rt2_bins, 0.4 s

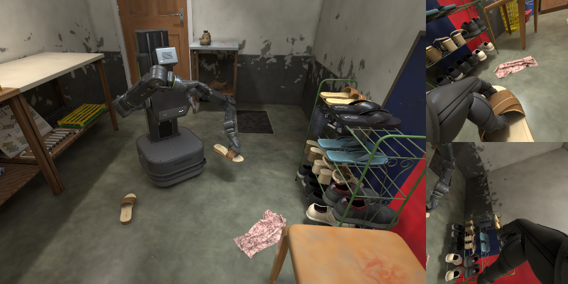R 604 -65 798, 46 41 -79, -22 91 34, 79, tips 13 -7 104, 18 85 106, 3 86 105, -11 86 102, -23 85 87. L 420 273 282, 2 -33 -94, -93 -34 10, 30, tips 14 -19 104, 17 -65 105, 3 -58 104, -10 -59 102, -23 -69 91. Base. Camera 1411 -524 1166, -71 46 -53, 54 84 1

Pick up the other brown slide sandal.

0 99 118 78 117 132 146 5 128 128 128 128 128 128 128 128 128 128 128 128 128 128 128 128 128 128 128 128 128 206 128 128 128 128 128 128 128 128 128 128 128 128 128 128 128 128 128 128
